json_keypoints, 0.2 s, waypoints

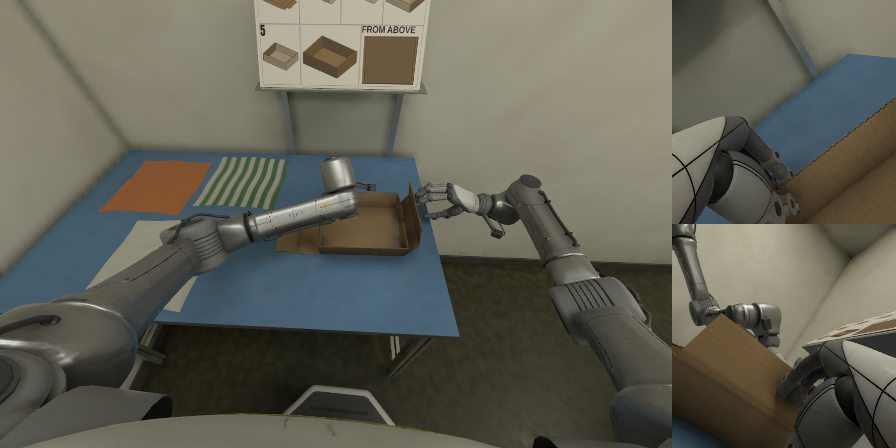R 670 -214 865, 8 80 -59, 6 59 81, 55, tips 13 15 134, 25 86 136, 7 88 136, -11 87 132. L 727 25 850, 12 -1 -99, -99 1 -12, 0, tips 17 -42 133, 25 -55 135, 4 -54 134, -12 -54 131. Base. Head 5 50. Camera 132 5 1414, 64 6 -77, 9 -100 0
{"right": {"points": [659.9, -310.6, 935.5, 667.2, -236.1, 834.5, 672.0, -192.0, 895.3], "thumb": [12.8, 15.4, 134.1], "index": [24.8, 85.9, 135.8], "middle": [6.6, 87.8, 135.6], "ring": [-11.4, 87.3, 131.6]}, "left": {"points": [712.6, 25.5, 968.7, 716.8, 24.9, 848.4, 736.7, 24.7, 850.8], "thumb": [17.2, -41.9, 133.1], "index": [24.6, -54.9, 135.1], "middle": [4.2, -54.3, 134.4], "ring": [-11.7, -54.0, 130.7]}, "base": [0.0, 0.0, 0.000], "head": [0.086, 0.871]}

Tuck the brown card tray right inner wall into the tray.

{"right": {"points": [661.7, -299.1, 938.5, 669.0, -224.9, 836.9, 673.7, -180.0, 899.2], "thumb": [12.9, 15.7, 133.8], "index": [24.7, 87.8, 136.0], "middle": [6.3, 86.6, 135.5], "ring": [-11.5, 87.6, 131.5]}, "left": {"points": [712.9, 24.8, 963.9, 715.9, 24.7, 843.6, 735.7, 24.6, 845.7], "thumb": [14.2, -74.9, 117.1], "index": [20.1, -34.8, 125.0], "middle": [5.5, -44.1, 128.4], "ring": [-11.2, -46.8, 126.8]}, "base": [0.0, -0.1, 0.000], "head": [0.090, 0.859]}
